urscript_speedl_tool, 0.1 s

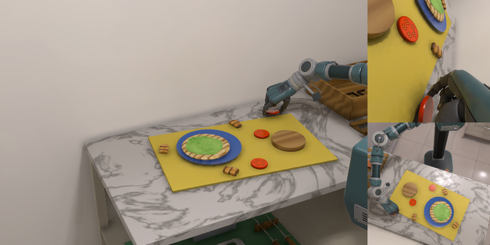R 329 892 1651, -12 92 38, -96 -1 -29, 33, tips 15 14 124, 15 80 126, 6 44 69, -10 41 61, -21 40 55. Base. Camera 920, -1 49 87, 100 1 0

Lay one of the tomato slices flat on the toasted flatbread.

speedl(in_tool([0.040, 0.000, -0.140, 0.00, 0.00, 0.00]), a=5)
rq_move(207)
set_thumb([-0.001, 0.010, 0.001])
set_index([0.000, 0.000, 0.000])
set_middle([0.000, 0.000, 0.000])
set_ring([0.000, 0.000, 0.000])
set_little([0.000, 0.000, 0.000])
set_base([0.000, 0.000, 0.00])
